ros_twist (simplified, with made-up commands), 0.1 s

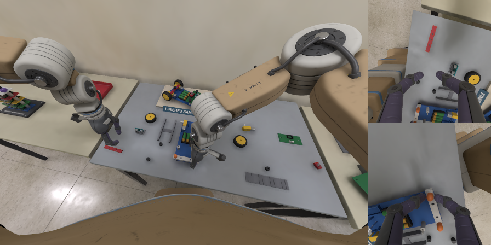R 274 -54 851, 1 2 -100, -87 50 0, 17, tips 0 -16 146, 0 17 146. L 338 269 935, 1 0 -100, 100 7 1, 26, tips 0 22 146, 0 -21 147. Base. Head 0 54. Camera 93 2 1376, 58 0 -81, 0 -100 0

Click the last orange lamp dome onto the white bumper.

right_twist: {linear: {x: 0.000, y: 0.000, z: 0.000}, angular: {x: 0.00, y: 0.00, z: 0.00}}
right_gripper: {position: 0.022}
right_thumb: {thumb_x: 0.000, thumb_y: 0.000, thumb_z: 0.000}
right_index: {index_x: 0.000, index_y: 0.000, index_z: 0.000}
left_twist: {linear: {x: 0.000, y: 0.000, z: 0.000}, angular: {x: 0.00, y: 0.00, z: 0.00}}
left_gripper: {position: 0.025}
left_thumb: {thumb_x: 0.000, thumb_y: 0.000, thumb_z: 0.000}
left_index: {index_x: 0.000, index_y: 0.000, index_z: 0.000}
cmd_vel: {linear: {x: 0.000, y: 0.000}, angular: {z: 0.00}}
head: {pan: 0.00, tilt: 0.00}
